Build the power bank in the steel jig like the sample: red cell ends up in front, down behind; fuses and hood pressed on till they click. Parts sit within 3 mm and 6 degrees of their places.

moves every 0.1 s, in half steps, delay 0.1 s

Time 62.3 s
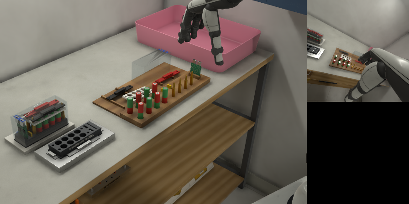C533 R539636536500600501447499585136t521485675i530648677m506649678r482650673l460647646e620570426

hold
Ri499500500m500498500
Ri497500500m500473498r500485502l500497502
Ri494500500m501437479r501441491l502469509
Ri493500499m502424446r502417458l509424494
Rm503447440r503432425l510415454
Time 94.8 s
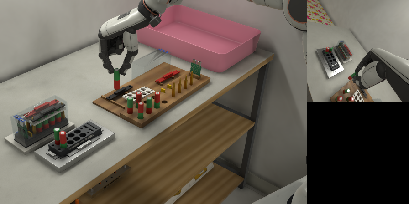C533 R475657537496600501402496520004t521548676i523582678m510564589r486561580l469559572e584576465

R429500424501510503500
R429506424501508503500
R431514425499508502500
R432522427499510502500
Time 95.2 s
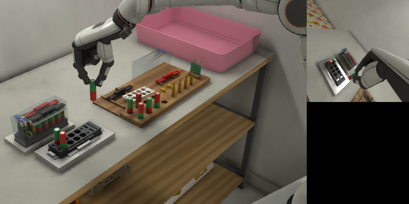C533 R459659521496600501404496527004t521548676i523582678m510564589r486561580l469559572e579577460

R435534431501510503500
R441544436501508503500
R454550451499506502500
R471554467499504502500
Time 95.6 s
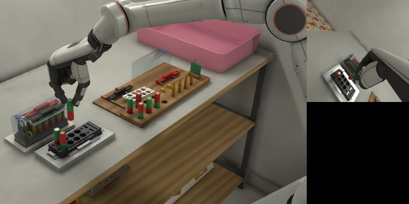C533 R445668508496600502406496533004t521548676i523582678m510564589r486561580l469559572e572580458

R488546483
R498532495
R503514499
hold
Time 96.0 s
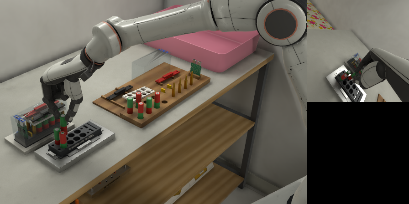C533 R443676505495600501406495534004t521548676i523582678m510564589r486561580l469559572e569581458

hold
hold
R504498502
R502500501
R501504498501500498500
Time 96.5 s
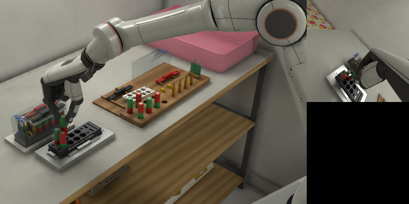C533 R443676506495600501406495534004t521548676i523582678m510564589r486561580l469559572e569581458

R500506496
R500508496499502497500
R503508499
R502506501500500500500
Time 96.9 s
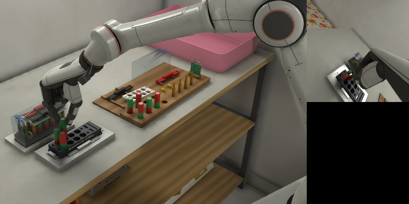C533 R443678505497600501406497535004t521548676i523582678m510564589r486561580l469559572e567582458

R502506501
R503506499
R503506499
R503504499
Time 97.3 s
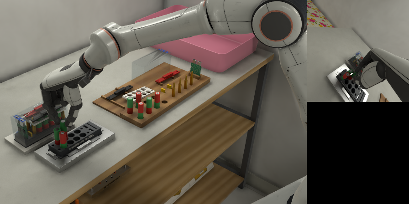C533 R443680505497600501406496534004t521548676i523582678m510564589r486561580l469559572e567583458

R503506499
R503508499
R503510499t502512497i501490497
R503508499
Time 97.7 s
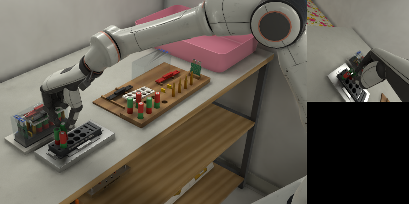C533 R443682505497600501406496534004t521548676i523583678m510564589r486561580l469559572e566583459

R503506499
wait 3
Rt501508498i501492498
Rt500502499i500498499
Rt500499500i500501500
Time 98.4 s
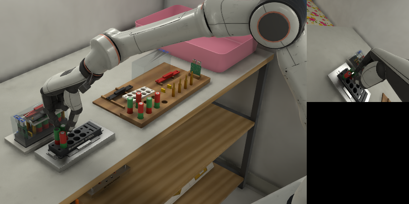C533 R443684505497600501406496534006t521547676i522584678m510564589r486561580l469559572e566583459

Rt500499500i500501500
Rt500498500i500502500
Rt500498500i499502500
Rt500496500i499504500
Rt500497500m500500501r500500501l500500501
Ri500503500m500500503r500500504l500499502
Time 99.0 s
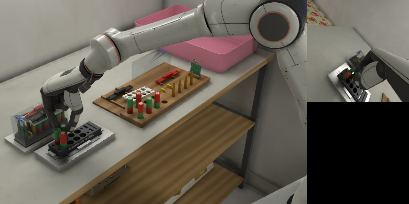C533 R443684505497600501406496534011t521544676i522588678m510564589r486561580l469559572e566583459

Rm499498510r500499506l501497507
Ri500501500m499499506r500497510l501498504
R503486499m499499510l501498507
R505470502m500500508r500500503l501499506
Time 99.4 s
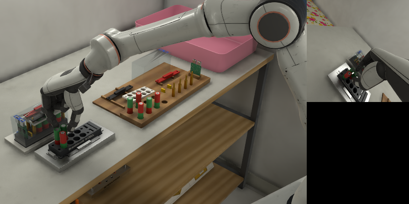C533 R443683505497600501406497534012t521543676i522590678m509562597r486558589l469557578e566583459

R514450508500502500500m500500507r500500503
R527438519500506500500
R548434535500512500500l500500501
R567438550500518500500t500496500i499503500m500500501r500499501
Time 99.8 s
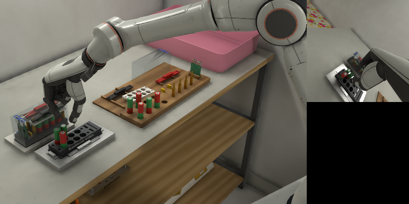C533 R447673508496600501407496537012t521543676i522591678m509562605r486558593l470556584e573579457

R580452561500520500500t500490500i499509500r500499501
R584464562500522500500t500486500i499514500
R586476563501522498500t501487500i500513500
R586482563501522498500
